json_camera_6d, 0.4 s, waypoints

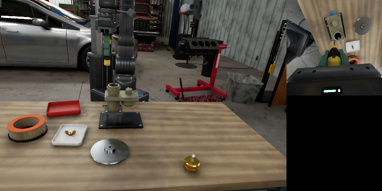R -136 -170 758, -7 92 39, -5 39 -92, 32. Base. Camera 439, 7 -92 -39
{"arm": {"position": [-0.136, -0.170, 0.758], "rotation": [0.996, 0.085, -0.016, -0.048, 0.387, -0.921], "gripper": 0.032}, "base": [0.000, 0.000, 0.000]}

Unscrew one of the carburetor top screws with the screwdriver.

{"arm": {"position": [-0.139, -0.169, 0.757], "rotation": [0.557, 0.362, -0.747, -0.828, 0.169, -0.535], "gripper": 0.022}, "base": [0.000, 0.000, 0.000]}
